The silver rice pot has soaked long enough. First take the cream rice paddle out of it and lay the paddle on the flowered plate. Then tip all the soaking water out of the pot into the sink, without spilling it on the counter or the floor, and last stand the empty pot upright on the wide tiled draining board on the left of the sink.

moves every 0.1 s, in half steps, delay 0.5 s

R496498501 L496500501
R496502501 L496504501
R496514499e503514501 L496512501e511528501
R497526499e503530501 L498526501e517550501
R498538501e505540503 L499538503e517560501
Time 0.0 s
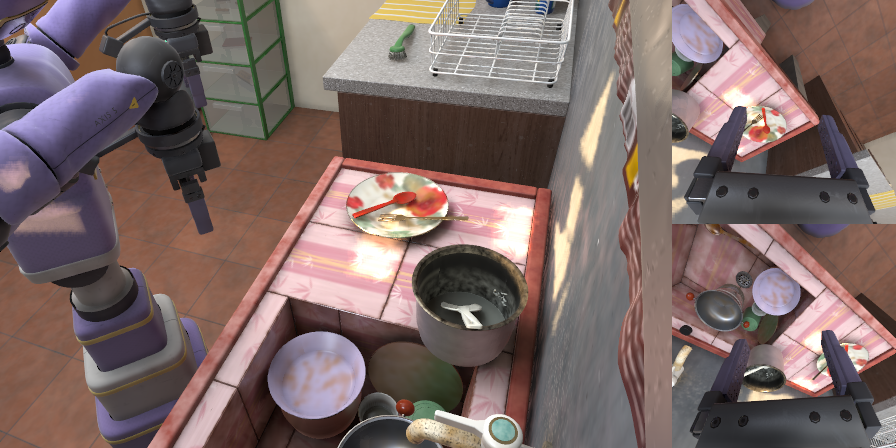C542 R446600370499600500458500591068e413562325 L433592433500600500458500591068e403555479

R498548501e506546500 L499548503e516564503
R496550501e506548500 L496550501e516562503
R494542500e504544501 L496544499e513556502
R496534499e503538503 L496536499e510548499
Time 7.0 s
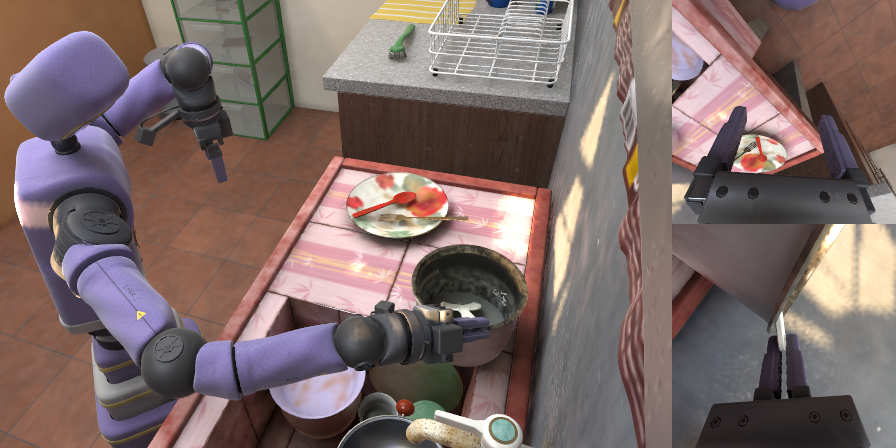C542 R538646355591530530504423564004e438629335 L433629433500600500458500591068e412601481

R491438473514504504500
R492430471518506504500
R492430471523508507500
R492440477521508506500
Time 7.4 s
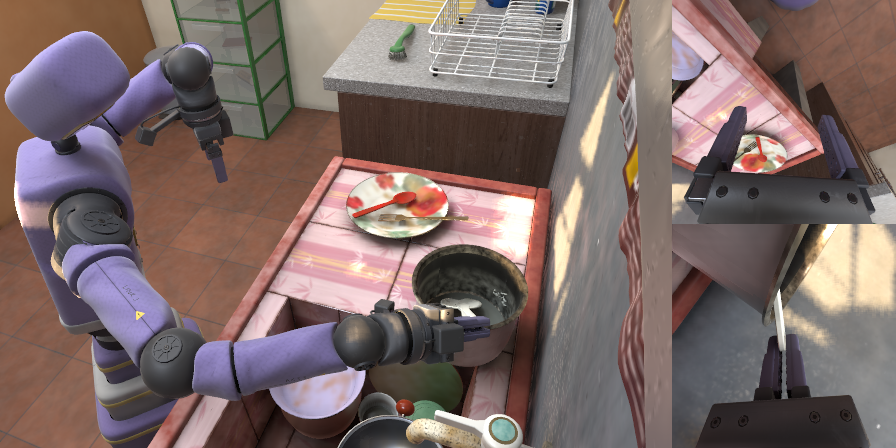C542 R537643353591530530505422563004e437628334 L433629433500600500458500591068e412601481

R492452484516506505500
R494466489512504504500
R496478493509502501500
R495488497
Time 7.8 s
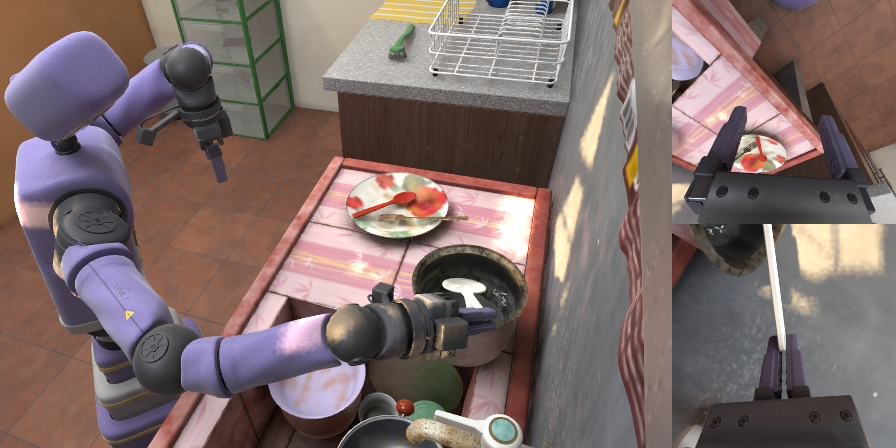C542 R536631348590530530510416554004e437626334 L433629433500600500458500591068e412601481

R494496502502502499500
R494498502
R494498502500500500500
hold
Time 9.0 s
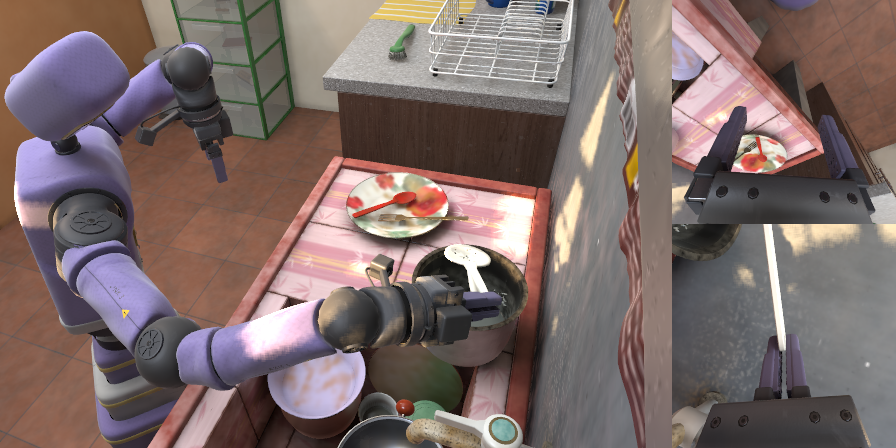C542 R535621347590530531516410540004e438623334 L433629433500600500458500591068e412601481

R474526604517490507500e516510516
R475532601515492506500e520518521
R476540597512492504500e520522523
R476546592509492503500
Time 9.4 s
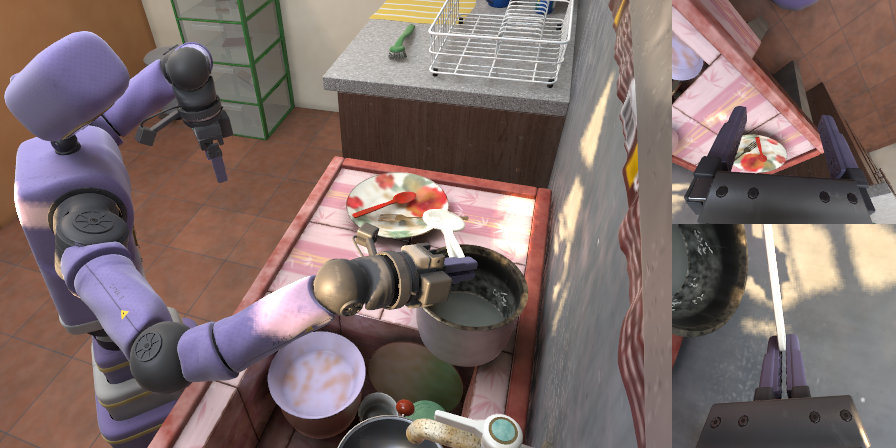C542 R531625369586530541519406529004e437624333 L433629433500600500458500591068e412601481

R477548588509494503500
R477550582508496504500
R479552577507496502500
R481554574507496502500
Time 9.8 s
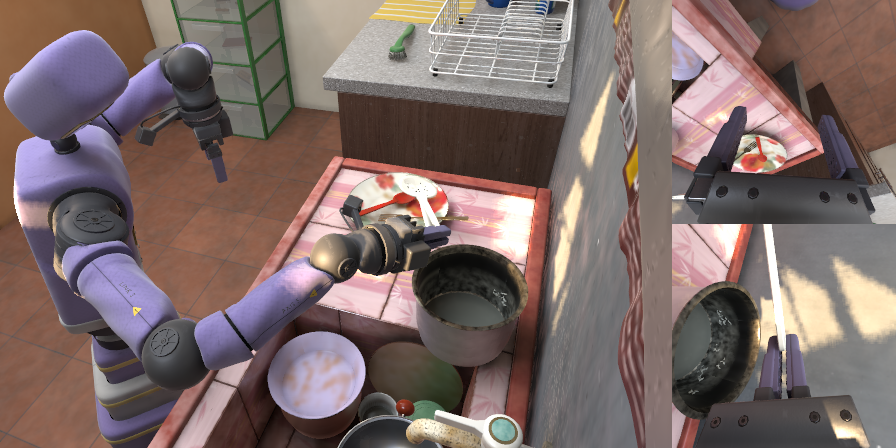C542 R526632390582528550521404520004e440627336 L433629433500600500458500591068e412601481

R481554570505496503500
R483554563505498503500
R484556558504498501500
R486556545503498501500
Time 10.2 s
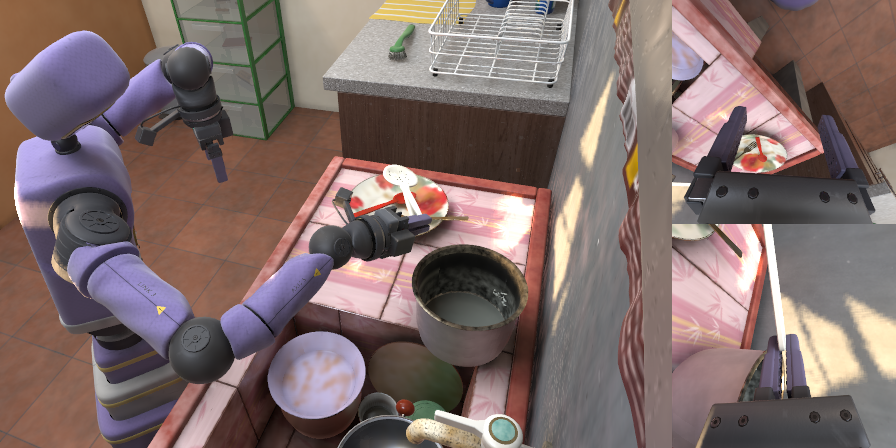C542 R523642406580527554523404515004e443633341 L433629433500600500458500591068e412601481

R489556531
R492550515
R495542504
R496532499
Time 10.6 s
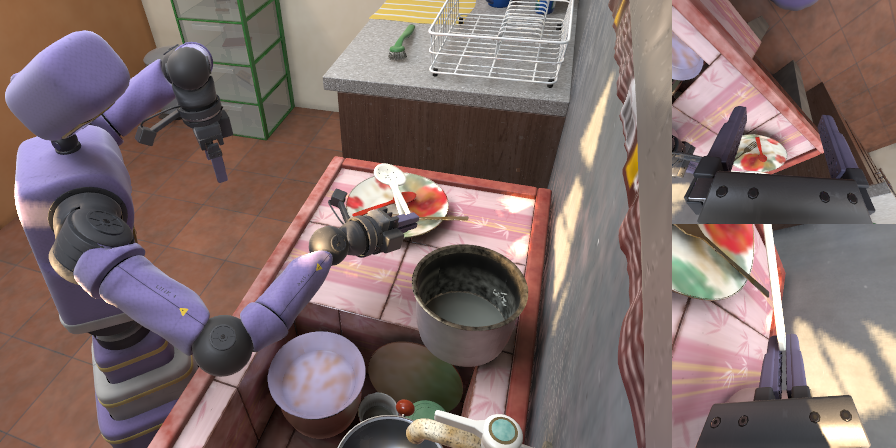C542 R520656423578526557524404511004e445647353 L433629433500600500458500591068e413601481

R496522499
R496512501
hold
hold
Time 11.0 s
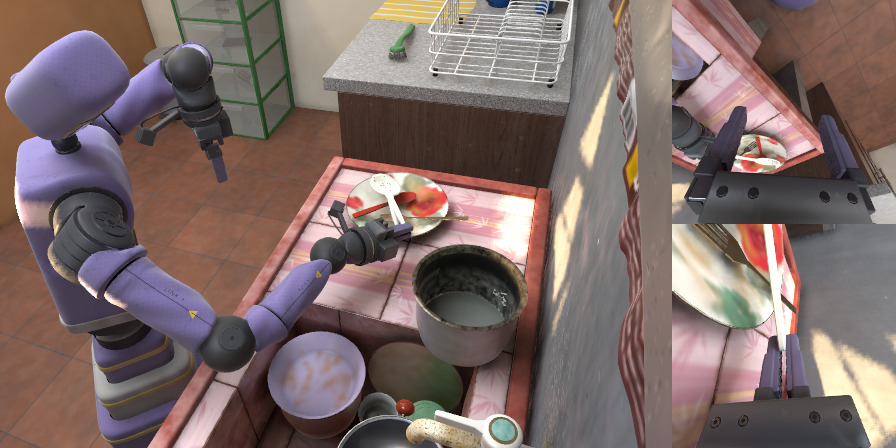C542 R519668427578526557524404511004e443654358 L433629433500600500458500591068e413601481

hold
hold
hold
R494494500502500499500e506492500
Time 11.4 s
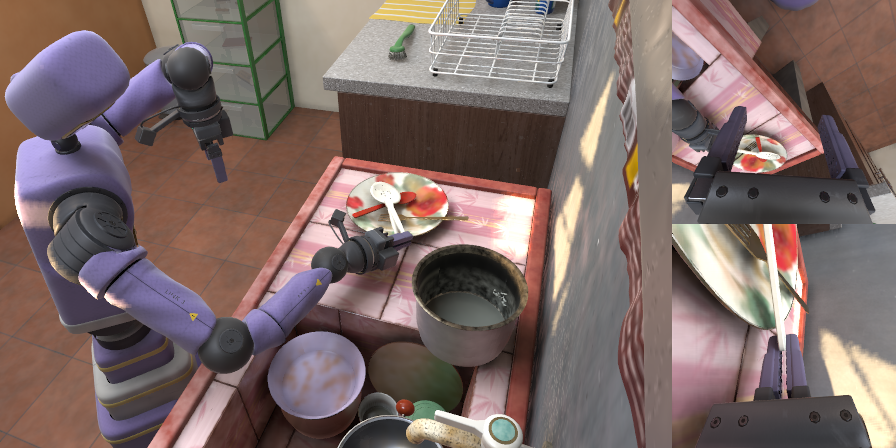C542 R518671427578526557524404511004e442656359 L433629433500600500458500591068e413601481

Re506492500
hold
hold
R496498501500500500526
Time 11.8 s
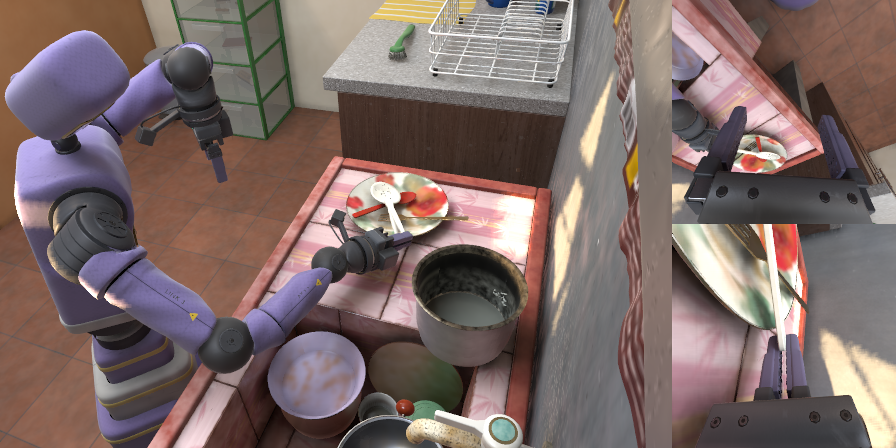C542 R519671427578526557524404511004e442656359 L433629433500600500458500591068e413601481

hold
hold
hold
hold
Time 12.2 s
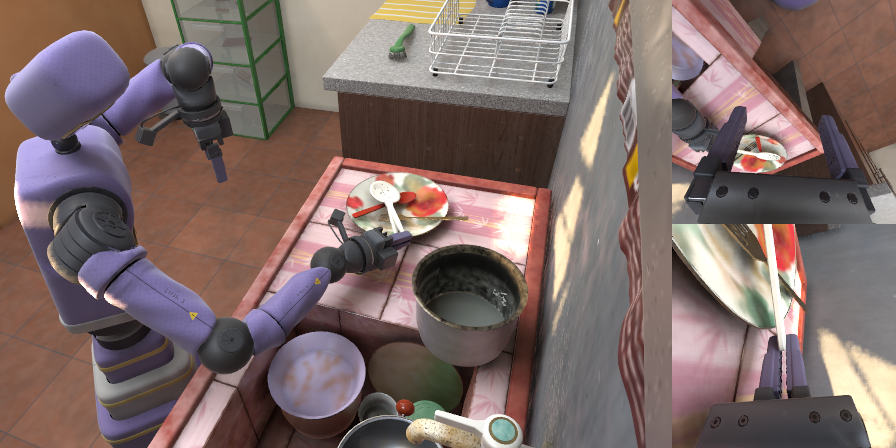C542 R518671427578526557524404510004e443655358 L433629433500600500458500591068e413601481

hold
hold
hold
R482498489
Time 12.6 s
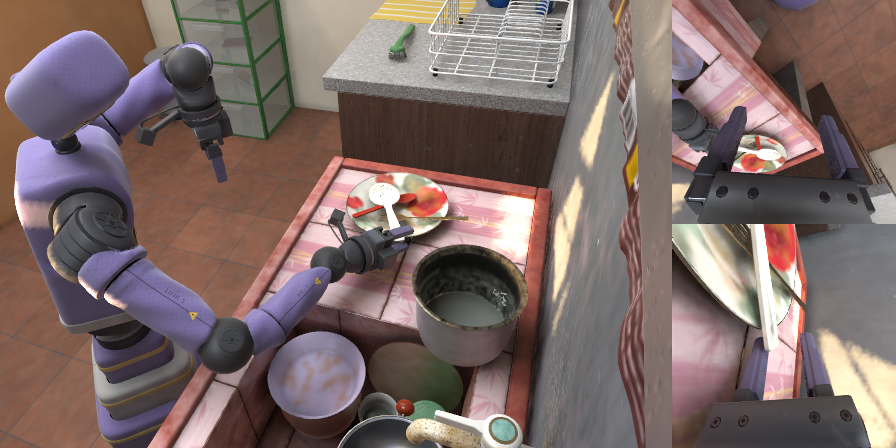C542 R518671427578526557524404510030e443655358 L433629433500600500458500591068e413601481

R466496475498500501500
R457484462497502505500
R457472455496506512503
R469458460491510522500
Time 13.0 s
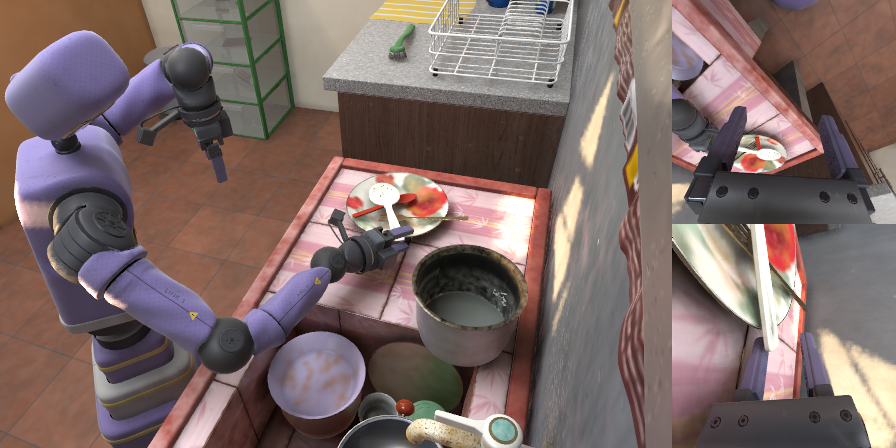C542 R518671427578526557524404510030e443655358 L433629433500600500458500591068e413601481

R484448465489512529504
R492444465487512532500
R494444464487512532500
R494450462487514530500
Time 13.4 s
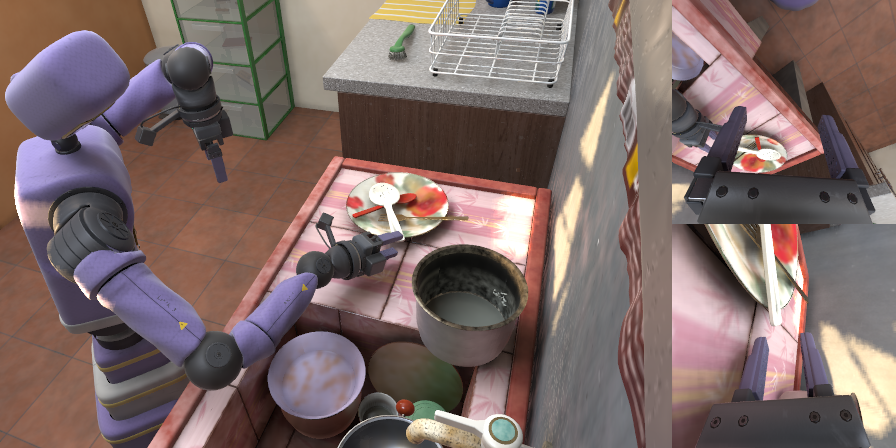C542 R510668419578530555529405511030e439653348 L433629433500600500458500591068e413601481

R495458461487514530503
R501466460487514532500
R505472458487514532500
R505478458487512530500
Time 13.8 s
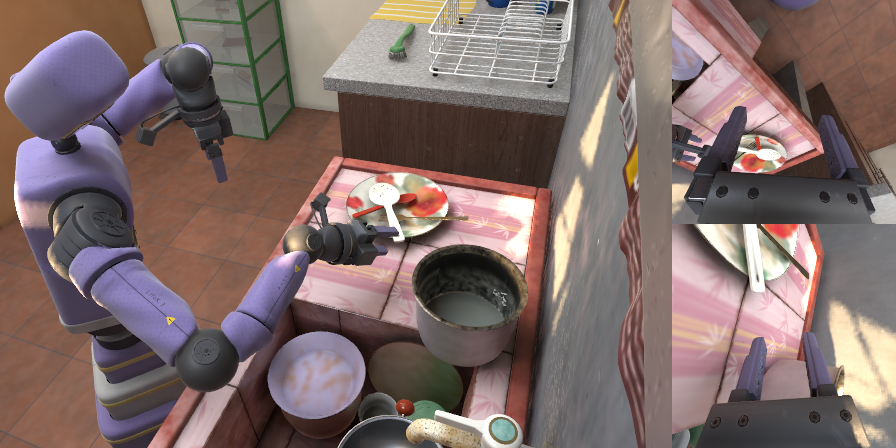C542 R509657411573552545551416516034e443640344 L433629433500600500458500591068e413601481

R506482456487512530504
R508486455487514532500
R508490455487514532500
R510494454487514530500
